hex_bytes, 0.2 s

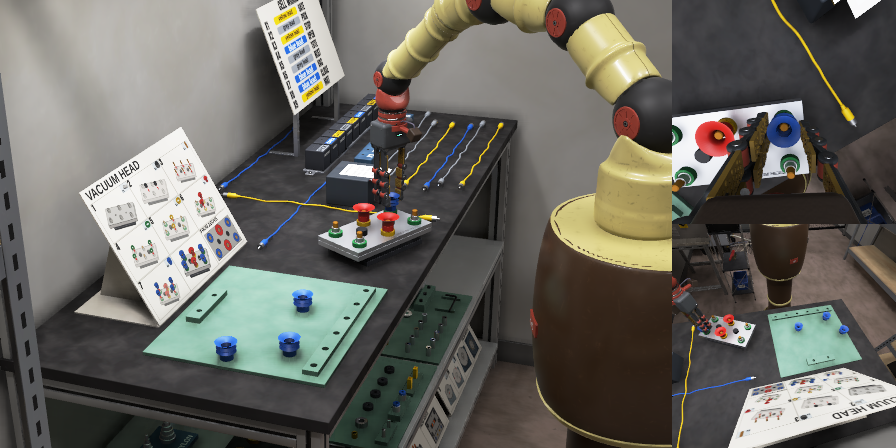R 121 910 2274, 0 100 0, 78 0 62, 38. Camera 1006, 0 40 92, 100 1 0

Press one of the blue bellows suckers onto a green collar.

8027FC7CE800800800C7F
